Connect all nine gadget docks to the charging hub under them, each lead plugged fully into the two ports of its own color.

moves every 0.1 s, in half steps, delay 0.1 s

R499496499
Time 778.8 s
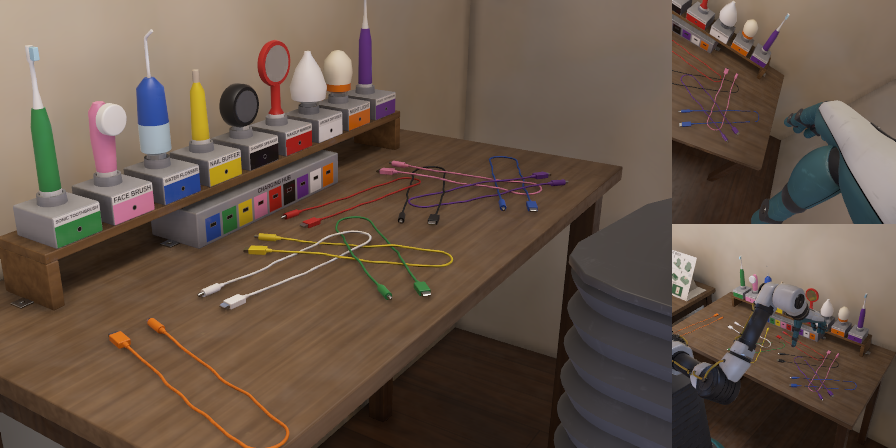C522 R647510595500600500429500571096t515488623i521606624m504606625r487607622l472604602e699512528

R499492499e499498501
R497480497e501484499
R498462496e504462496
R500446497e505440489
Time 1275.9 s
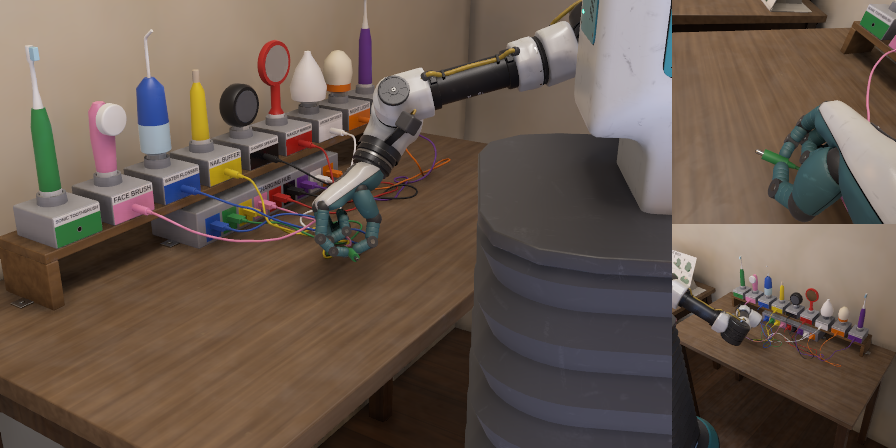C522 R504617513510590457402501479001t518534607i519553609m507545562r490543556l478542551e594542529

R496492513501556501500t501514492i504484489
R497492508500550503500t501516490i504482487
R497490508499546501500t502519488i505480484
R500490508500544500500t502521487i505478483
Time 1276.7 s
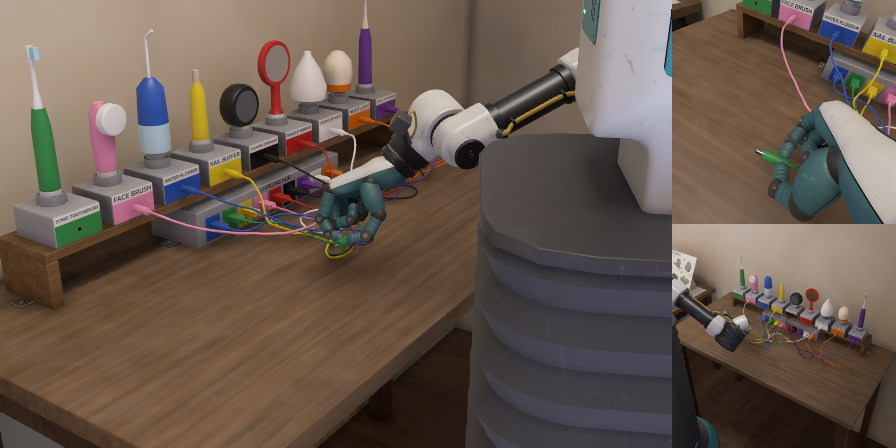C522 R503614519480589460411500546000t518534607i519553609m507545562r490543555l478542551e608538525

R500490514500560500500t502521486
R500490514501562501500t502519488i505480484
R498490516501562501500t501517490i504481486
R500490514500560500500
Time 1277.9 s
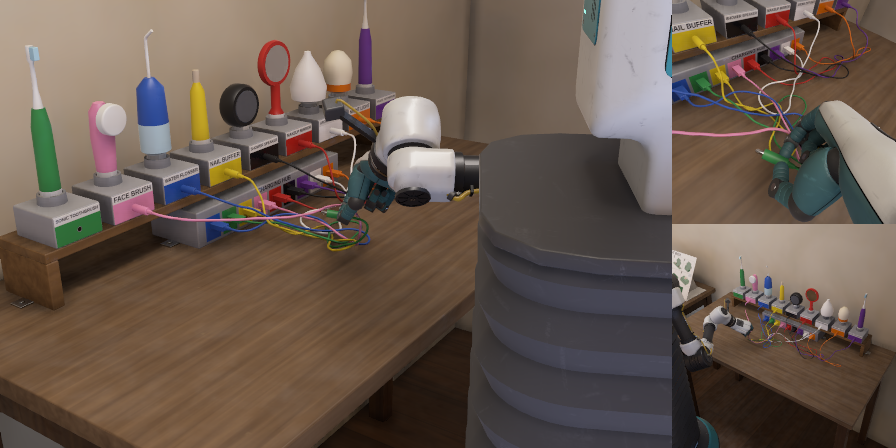C522 R503609532455589508518500598000t518534607i519553609m507545562r490543555l478542551e600574488

R498494524500540500500t502519488i505480484
R498494518501526499500t501515491i504483488m500500499r500501499l500501499
R498496507501514499500t500511494i503487491
hold
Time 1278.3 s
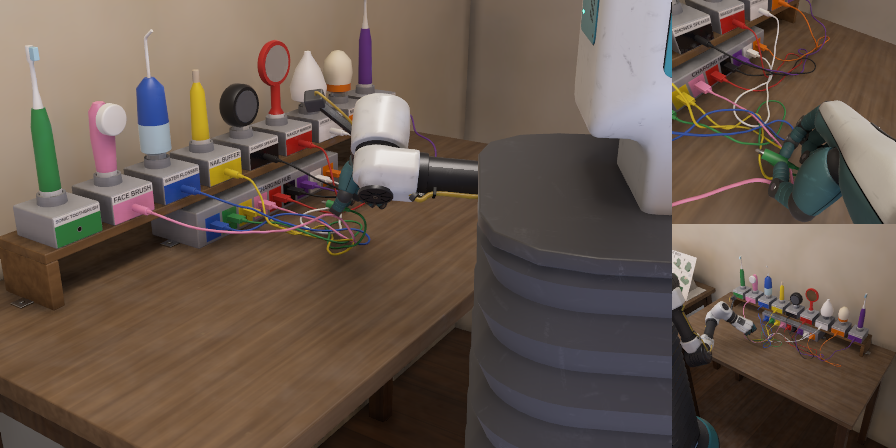C522 R503608538459589519542500591000t518534607i519553609m507545562r490544555l478542550e590577486

Rl500499501
R499496499
Rm500500501r500500501
hold
B502501508
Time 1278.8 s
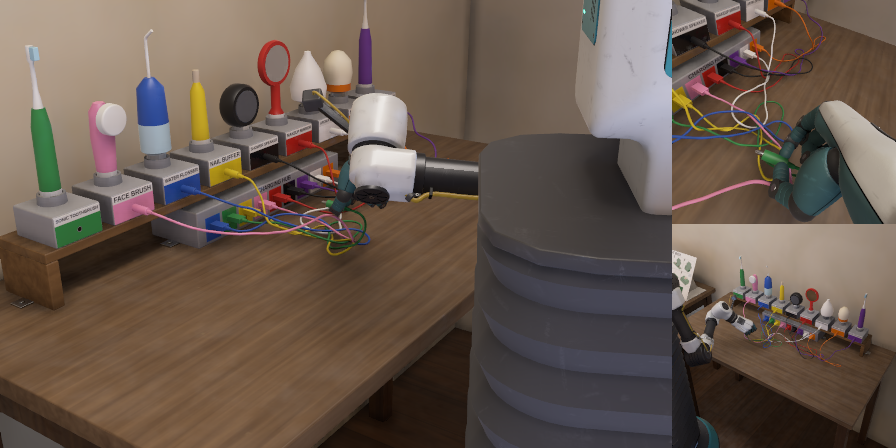C522 R503608538459589520543500590000t518534607i519553609m507545562r490544555l477542551e588578485

B505503524
R497498497 B509506541
B511508555
B513509562
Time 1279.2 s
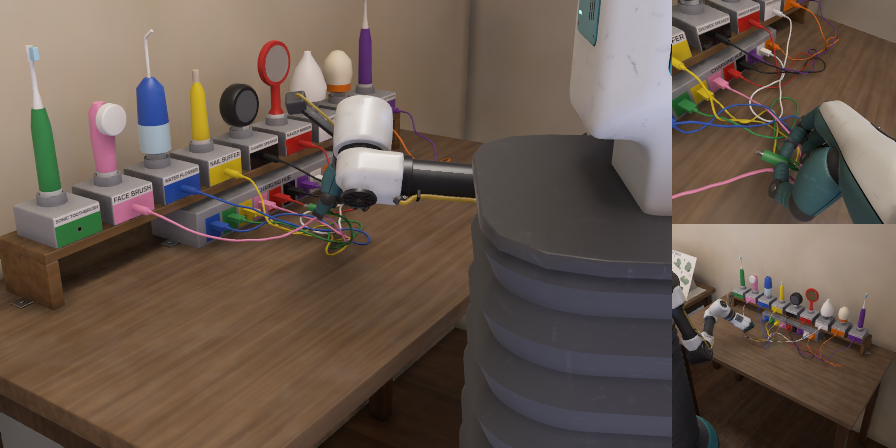C522 R493608532458589517537500593000t518534607i519553609m507545562r490544556l477542551e582578485

B513509563
B512509560
B510507549
B507505534
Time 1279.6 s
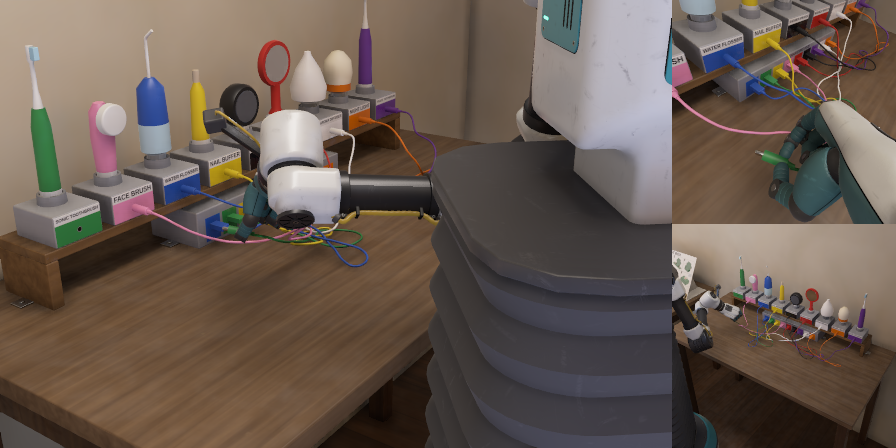C522 R466608512456589509519500598001t518533607i519553609m507545562r490544556l477542551e562578483

B503502516
hold
hold
hold
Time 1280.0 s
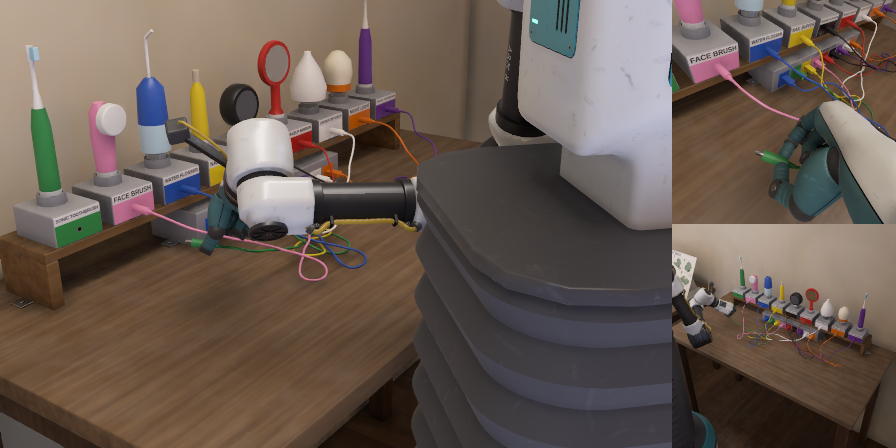C522 R458608505455589506513500599001t518533607i519553609m507545562r490544556l477542551e556578482

hold
hold
hold
hold
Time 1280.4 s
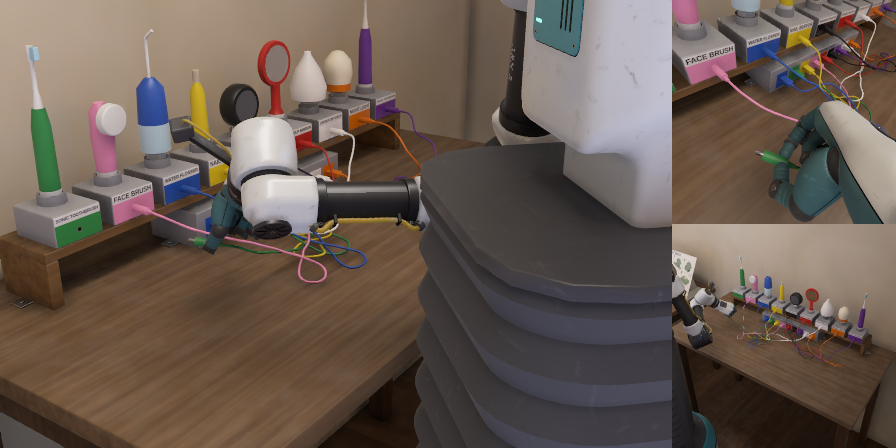C522 R458608505455589506513500599001t518533607i519553609m507545562r490544556l477542551e556578482

hold
hold
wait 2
R477494494499514498500
R451490491500528496500
